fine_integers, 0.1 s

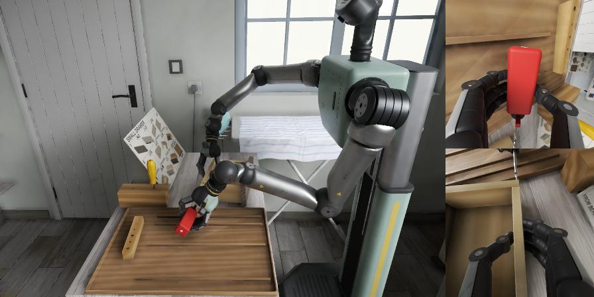R 578 -130 59, 9 64 -76, 98 -19 -4, 8, tips 0 -15 144, 23 12 146, 0 11 146, -23 11 146. L 629 166 55, 57 -5 -82, 80 -16 57, 35, tips 0 28 145, 23 -25 147, 0 -25 146, -23 -25 146. Base. Camera 483 1022 725, 2 -91 -42, -100 -2 -2
57761,-13005,5850,-20024,-16282,-6932,849,0,-1478,14367,2303,1184,14645,0,1141,14601,-2303,1095,14621,62867,16580,5539,20316,17005,5941,3542,0,2833,14497,2303,-2469,14652,0,-2479,14591,-2303,-2504,14557,0,0,0

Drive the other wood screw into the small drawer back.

57724,-13020,5940,-20002,-16294,-6904,0,0,1609,12422,2303,-718,13826,0,-702,13785,-2303,-827,13690,62490,16086,5755,20313,17002,5949,2078,0,-662,12994,2303,-694,14138,0,-303,13807,-2303,-305,13757,-1,3,1
